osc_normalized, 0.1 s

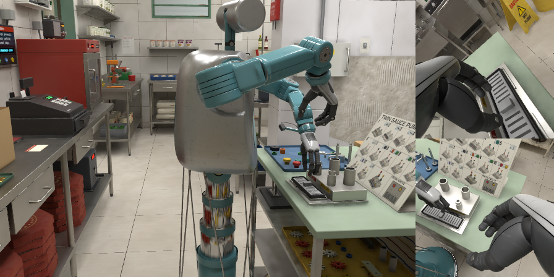R 258 -323 334, -35 43 -83, 94 13 -33, 40, tips 15 19 125, 21 74 125, 4 74 125. L 339 -67 91, 1 -2 -100, -19 98 -2, 41, tips 15 -19 125, 23 -76 126, 6 -75 126. Base. Camera -53 -1414 529, 1 97 -23, 100 -1 0

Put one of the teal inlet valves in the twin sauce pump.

[0.000, 0.000, 0.000, 0.000, 0.000, 0.000, 0.16, 0.000, 0.000, 0.000, 0.000, 0.000, 0.000, 0.000, 0.000, 0.000, 0.044, 0.109, 0.077, -0.002, -0.001, 0.103, 0.12, 0.000, 0.000, 0.000, 0.000, 0.000, 0.000, 0.000, 0.000, 0.000, 0.000, 0.000, 0.000]
